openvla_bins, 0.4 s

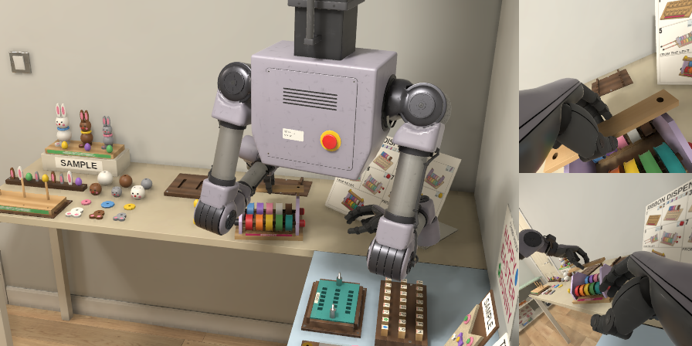R 266 149 1913, -91 33 24, 1 -58 82, 36, tips 15 21 124, 23 73 126, 5 72 125, -11 40 66, -27 38 59. L 34 45 2140, 19 86 47, -4 49 -87, 24, tips 14 -29 124, 22 -68 125, 5 -68 125, -12 -42 56, -28 -39 51. Base. Camera 1849, 0 -92 -40

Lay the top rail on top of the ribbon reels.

128 128 128 128 128 128 96 128 128 128 128 128 128 128 128 128 128 128 128 128 128 128 128 139 133 128 128 129 25 128 128 128 128 128 128 128 128 128 128 128 128 128 128 128 128 128 128
